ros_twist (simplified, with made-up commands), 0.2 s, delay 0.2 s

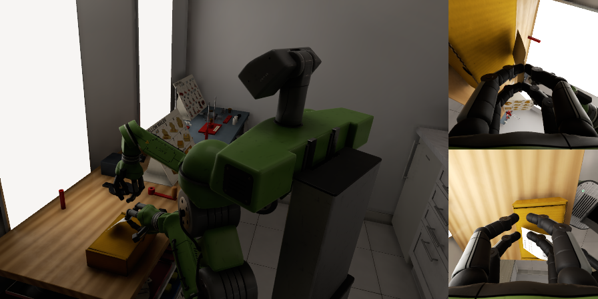R 596 76 167, 11 3 -99, -91 -40 -11, 11, tips 19 -14 146, 18 13 147, -18 13 147, -18 -13 147. L 492 125 153, 93 1 -37, 35 31 88, 0, tips 19 7 146, 18 -5 146, -18 -7 145, -18 2 146. Base. Camera -339 663 848, 59 -70 -40, -74 -67 8

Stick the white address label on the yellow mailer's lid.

right_twist: {linear: {x: -0.046, y: 0.103, z: -0.027}, angular: {x: 0.00, y: 0.00, z: 0.00}}
right_gripper: {position: 0.012}
right_thumb: {thumb_x: 0.000, thumb_y: 0.000, thumb_z: 0.000}
right_index: {index_x: 0.000, index_y: 0.000, index_z: 0.000}
right_middle: {middle_x: 0.000, middle_y: 0.000, middle_z: 0.000}
right_ring: {ring_x: 0.000, ring_y: 0.000, ring_z: 0.000}
left_twist: {linear: {x: -0.001, y: 0.002, z: 0.000}, angular: {x: 0.00, y: 0.00, z: 0.00}}
left_gripper: {position: 0.000}
left_thumb: {thumb_x: 0.000, thumb_y: 0.000, thumb_z: 0.000}
left_index: {index_x: 0.000, index_y: 0.000, index_z: 0.000}
left_middle: {middle_x: 0.000, middle_y: 0.000, middle_z: 0.000}
left_ring: {ring_x: 0.000, ring_y: 0.000, ring_z: 0.000}
cmd_vel: {linear: {x: 0.000, y: 0.000}, angular: {z: 0.00}}
